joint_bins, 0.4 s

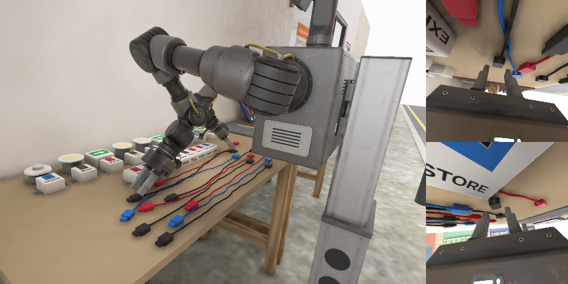R joints 102 0 -146 88 -76 36 110, 449 -278 40, -43 -53 -73, 77 -64 1, 34. L joints 104 -1 -146 124 -78 -6 104, 422 311 38, 17 67 -73, -97 24 0, 34. Torso joints 747. Base. Camera -130 756 400, 53 -80 -28, -82 -57 7

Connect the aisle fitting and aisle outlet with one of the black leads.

121 127 126 122 130 125 127 80 120 127 125 121 128 124 127 79 128 128 128 128
